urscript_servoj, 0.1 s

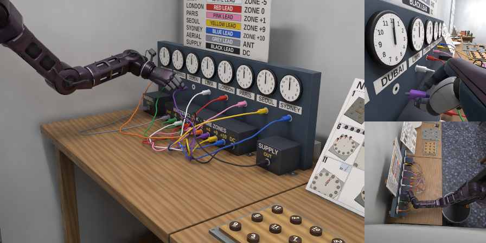R joints 27 29 61 64 -69 -68 114, 232 -733 138, 3 -72 -70, -93 -28 24, 3, tips 12 28 104, 13 50 105, 6 37 53, -8 36 47, -18 35 43. Torso joints 721. Base. Camera -1183 -295 492, 91 -28 -31, -30 -95 0
servoj([0.4766, 0.5025, 1.0582, 1.1176, -1.2061, -1.1864, 1.9810])
rq_move(246)
set_thumb([0.012, 0.028, 0.104])
set_index([0.013, 0.050, 0.105])
set_middle([0.006, 0.037, 0.053])
set_ring([-0.008, 0.036, 0.047])
set_little([-0.018, 0.035, 0.043])
set_torso([0.721])
set_base([0.000, 0.000, 0.0000])

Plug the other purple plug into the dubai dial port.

servoj([0.4766, 0.5032, 1.0589, 1.1168, -1.2032, -1.1838, 1.9780])
rq_move(255)
set_thumb([0.013, 0.037, 0.102])
set_index([0.014, 0.042, 0.103])
set_middle([0.006, 0.037, 0.052])
set_little([-0.018, 0.035, 0.044])
set_base([0.000, 0.000, 0.0004])
